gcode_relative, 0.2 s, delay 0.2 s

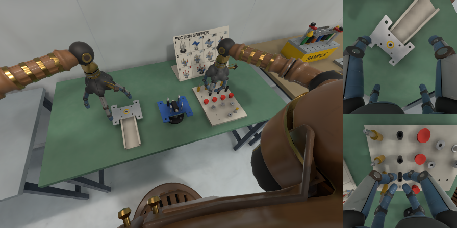R 625 -506 84, 0 0 -100, -66 75 0, 27, tips 0 -24 179, 25 0 179, 0 23 179, -23 0 179. L 679 113 163, 0 0 -100, -100 6 0, 195, tips 0 110 179, 110 0 179, 0 -110 179, -110 0 179. Camera 104 -27 770, 52 -20 -83, -35 -94 0

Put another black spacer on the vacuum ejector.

T1 G91 G1 X0.1 Y0.1 Z-2.7 A0.0 B0.0 C0.0 S15.8
T1 M100 (thumb) 0.0 2.7 0.0
T1 M100 (index) -2.8 0.0 -0.3
T1 M100 (middle) 0.0 -1.5 0.0
T1 M100 (ring) 2.2 0.0 0.2
